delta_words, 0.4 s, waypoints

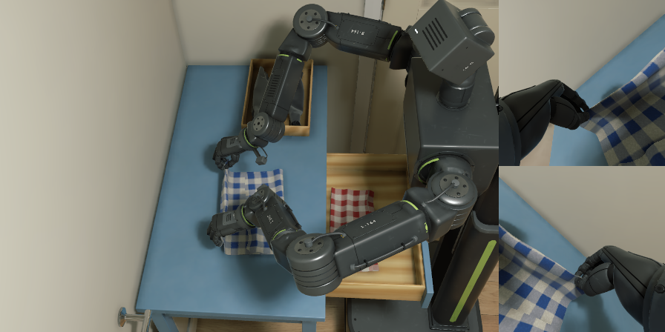R -171 1301 993, -19 98 2, -98 -19 6, 0, tips 13 37 102, 17 48 105, 3 46 104, -10 43 102, -23 45 92. L -175 1302 770, -20 98 1, 98 20 -3, 0, tips 13 -37 103, 18 -48 105, 3 -48 104, -10 -43 102, -24 -45 92. Base. Camera 2154, -6 79 60, 100 8 0

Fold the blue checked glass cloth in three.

R right 37 near 2 cw 2 tipleft 3t501511495i499492497m500498499r500500500l500500500 L right 37 near 2 tipleft 2t502489496i499510496m500502499r500500500l500500500 B500500500
